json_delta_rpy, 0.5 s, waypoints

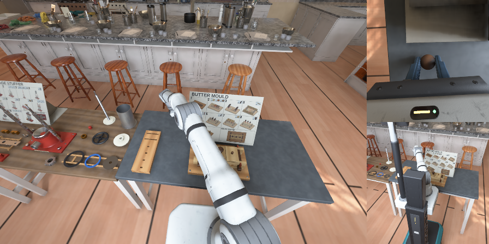R 727 227 827, 0 -44 -90, -100 -1 0, 30. Base. Camera 4 157 1563, 69 6 -72, 8 -100 0

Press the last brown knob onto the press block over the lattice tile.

{"arm": {"position": {"x": -5.0, "y": 0.5, "z": 39.4}, "rotation": {"roll": 0.0, "pitch": -0.1, "yaw": 0.0}, "grip": 0.01}, "base": {"forward": 0.2, "left": 0.0, "turn_left": 0.0}}
